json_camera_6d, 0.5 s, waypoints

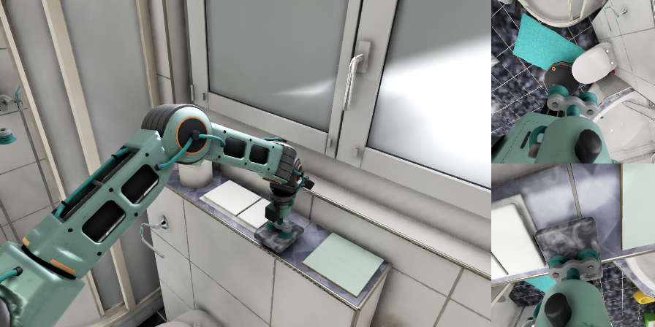R 89 179 914, -2 86 50, 74 35 -58, 0. L -523 -47 713, -1 85 52, 100 -2 4, 40. Camera 668, 1 -85 -52
{"right": {"position": [0.089, 0.179, 0.914], "rotation": [0.675, -0.358, 0.644, 0.737, 0.353, -0.577], "gripper": 0.000}, "left": {"position": [-0.523, -0.047, 0.713], "rotation": [-0.044, -0.520, 0.853, 0.999, -0.015, 0.043], "gripper": 0.040}}

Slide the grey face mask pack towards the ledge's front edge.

{"right": {"position": [0.081, 0.196, 0.917], "rotation": [0.675, -0.346, 0.652, 0.737, 0.353, -0.576], "gripper": 0.000}, "left": {"position": [-0.523, -0.047, 0.713], "rotation": [-0.044, -0.520, 0.853, 0.999, -0.015, 0.043], "gripper": 0.040}}
